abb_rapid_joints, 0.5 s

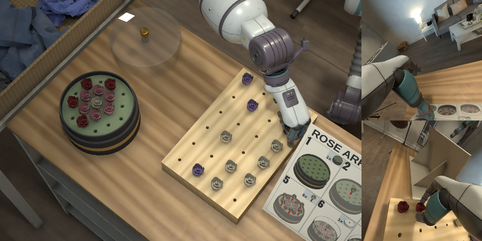R joints 14 85 31 140 88 -61 8, 514 -297 86, 1 0 -100, 76 65 1, 16, tips 21 32 153, 23 82 155, 9 54 92. L joints 116 8 -42 89 36 -115 47, 831 -53 295, 0 0 -100, -100 0 0, 119, tips 21 13 152, 30 -130 154, 6 -130 154. Torso joints 283. Camera 1223 -335 1441, -43 -16 -89, -30 95 -3
T_ROB_R: MoveAbsJ [13.5,85.3,30.7,139.9,87.8,-61.3,8.4], vmax, fine, tool0;
T_ROB_R: g_MoveTo 15.9;
T_ROB_R: Set_thumb [21.5,31.6,153.3];
T_ROB_R: Set_index [23.0,81.8,155.2];
T_ROB_R: Set_middle [8.7,54.0,92.5];
T_ROB_L: MoveAbsJ [115.7,7.9,-42.0,88.9,35.7,-115.0,46.7], vmax, fine, tool0;
T_ROB_L: g_MoveTo 119.0;
T_ROB_L: Set_thumb [21.4,13.5,151.9];
T_ROB_L: Set_index [29.9,-129.6,153.6];
T_ROB_L: Set_middle [5.8,-130.1,154.5];
Set_torso [282.9];

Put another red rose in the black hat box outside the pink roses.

T_ROB_R: MoveAbsJ [15.7,86.6,32.6,139.5,91.4,-63.2,8.8], vmax, fine, tool0;
T_ROB_R: g_MoveTo 0.0;
T_ROB_R: Set_thumb [22.5,42.4,151.3];
T_ROB_R: Set_index [25.3,69.1,152.0];
T_ROB_R: Set_middle [8.7,53.7,84.4];
T_ROB_L: MoveAbsJ [115.6,8.0,-41.9,88.9,35.7,-115.0,46.7], vmax, fine, tool0;
